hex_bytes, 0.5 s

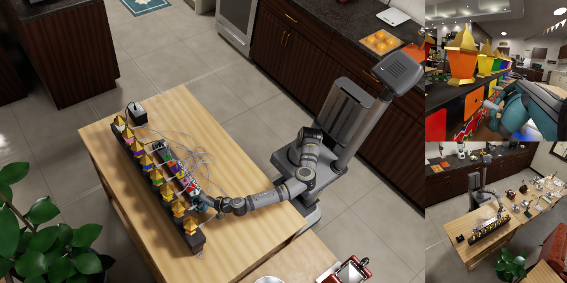R -15 1352 647, -70 68 -22, -55 -31 77, 3, tips 15 27 91, 16 48 92, 6 38 53. Base. Camera 1444, 4 80 60, 100 -5 0

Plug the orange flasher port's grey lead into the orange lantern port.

85A80187980D7B9801FFF800800800800800800800800800800800800
